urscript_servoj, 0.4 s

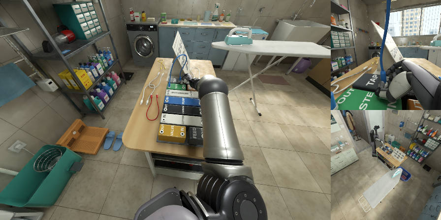R joints 114 30 -24 59 -59 43 109, 674 -454 845, 69 48 -54, 68 -69 26, 12, tips 16 22 90, 14 57 92, 5 36 61, -8 34 54. Torso joints 615. Base. Head -28 48. Camera 121 -40 1286, 59 -32 -74, -47 -88 0
servoj([1.9879, 0.5158, -0.4146, 1.0237, -1.0220, 0.7428, 1.8939])
rq_move(218)
set_thumb([0.016, 0.022, 0.090])
set_index([0.014, 0.057, 0.092])
set_middle([0.005, 0.036, 0.061])
set_ring([-0.008, 0.034, 0.054])
set_torso([0.615])
set_base([0.000, 0.000, 0.0000])
set_head([-0.4938, 0.8364])

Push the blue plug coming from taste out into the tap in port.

servoj([2.0330, 0.5393, -0.4493, 1.0554, -1.0583, 0.7709, 1.9078])
rq_move(210)
set_thumb([0.015, 0.021, 0.091])
set_index([0.014, 0.058, 0.092])
set_middle([0.005, 0.037, 0.062])
set_ring([-0.008, 0.034, 0.055])
set_base([0.000, 0.000, 0.0001])
set_head([-0.4921, 0.8360])
